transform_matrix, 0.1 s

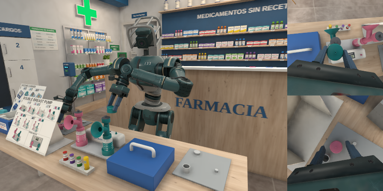R 448 -486 80, 32 -31 -89, -71 -71 -1, 65. L 511 61 261, 48 -17 -86, -34 -94 0, 50. Base. Camera 1165 629 522, -84 -49 -23, -50 87 -2
right matrix: 0.630 -0.708 0.321 0.448 -0.636 -0.706 -0.310 -0.486 0.446 -0.009 -0.895 0.080; gripper: 0.065
left matrix: 0.810 -0.339 0.479 0.511 -0.293 -0.941 -0.171 0.061 0.508 -0.002 -0.861 0.261; gripper: 0.050
base: 0.000 0.000 0.000

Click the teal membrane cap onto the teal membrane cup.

right matrix: 0.630 -0.708 0.321 0.448 -0.636 -0.706 -0.311 -0.486 0.446 -0.008 -0.895 0.080
left matrix: 0.729 -0.339 0.595 0.520 -0.260 -0.941 -0.218 0.058 0.633 0.004 -0.774 0.257; gripper: 0.047
